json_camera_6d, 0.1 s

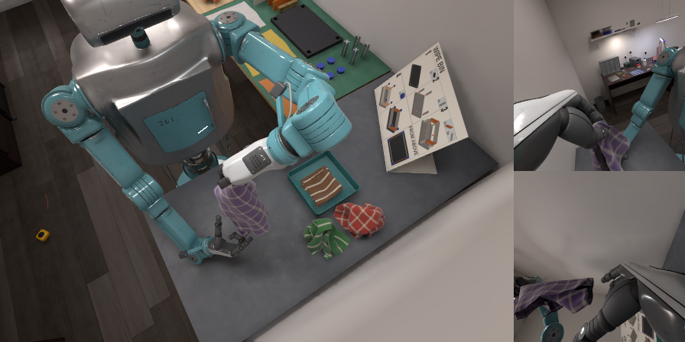R -68 174 833, 30 -81 -49, 83 48 -28, 71, tips 15 -12 123, 16 105 124, 6 43 75. L -49 0 568, -28 15 95, 78 -54 32, 0, tips 16 -43 122, 20 -56 125, 5 -54 124. Base. Camera 1781, -5 -44 -90
{"right": {"position": [-0.068, 0.174, 0.833], "rotation": [-0.468, 0.324, -0.822, 0.830, 0.481, -0.283], "gripper": 0.071, "thumb": [0.015, -0.012, 0.123], "index": [0.016, 0.105, 0.124], "middle": [0.006, 0.043, 0.075]}, "left": {"position": [-0.049, 0.000, 0.568], "rotation": [-0.558, -0.829, -0.038, 0.780, -0.539, 0.317], "gripper": 0.000, "thumb": [0.016, -0.043, 0.122], "index": [0.020, -0.056, 0.125], "middle": [0.005, -0.054, 0.124]}, "base": [0.000, 0.000, 0.000]}

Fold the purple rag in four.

{"right": {"position": [-0.068, 0.174, 0.833], "rotation": [-0.468, 0.324, -0.822, 0.830, 0.480, -0.284], "gripper": 0.064, "thumb": [0.015, -0.008, 0.124], "index": [0.015, 0.101, 0.126], "middle": [0.006, 0.043, 0.075]}, "left": {"position": [-0.049, 0.000, 0.568], "rotation": [-0.558, -0.829, -0.037, 0.781, -0.539, 0.317], "gripper": 0.000, "thumb": [0.018, -0.062, 0.113], "index": [0.020, -0.039, 0.118], "middle": [0.005, -0.048, 0.121]}, "base": [0.000, 0.000, 0.000]}
